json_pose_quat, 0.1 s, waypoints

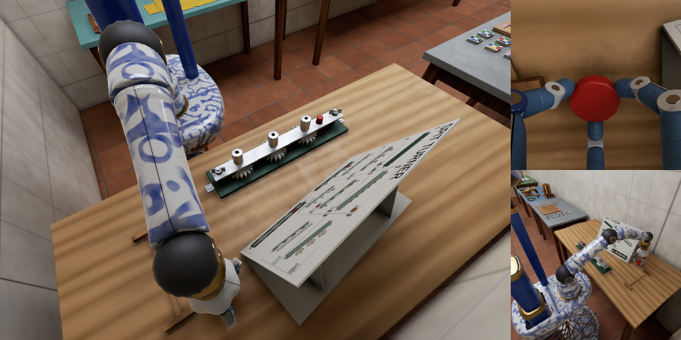R 664 -87 883, 0 0 -100, 58 82 0, 45, tips 0 -32 146, 26 14 146, -27 15 146. Base. Camera 773 -45 1423, -51 26 -82, 52 85 -5
{"arm": {"position": [0.664, -0.087, 0.883], "rotation": [0.001, 0.302, 0.953, 0.002], "gripper": 0.045, "thumb": [0.000, -0.032, 0.146], "index": [0.026, 0.014, 0.146], "middle": [-0.027, 0.015, 0.146]}, "base": [0.000, 0.000, 0.000]}

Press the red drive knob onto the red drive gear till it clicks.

{"arm": {"position": [0.649, -0.075, 0.927], "rotation": [0.001, 0.298, 0.955, 0.002], "gripper": 0.031, "thumb": [0.000, -0.024, 0.144], "index": [0.015, 0.008, 0.142], "middle": [-0.015, 0.009, 0.142]}}
